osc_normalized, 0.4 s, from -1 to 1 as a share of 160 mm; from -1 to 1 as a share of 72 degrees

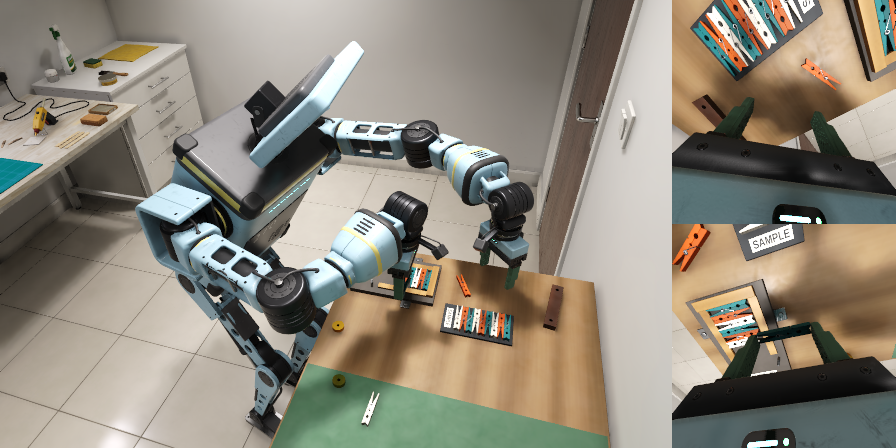R 501 -19 83, -1 1 -100, 22 -98 -1, 72. L 675 128 74, 0 0 -100, -85 53 0, 80. Base. Camera 858 -768 913, -46 64 -62, 84 54 -6

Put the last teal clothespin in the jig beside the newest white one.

[-0.299, 0.327, -0.057, -0.004, -0.001, 0.019, -0.21, -0.002, 0.003, 0.003, 0.000, 0.000, 0.000, -0.46, 0.000, 0.000, 0.000]
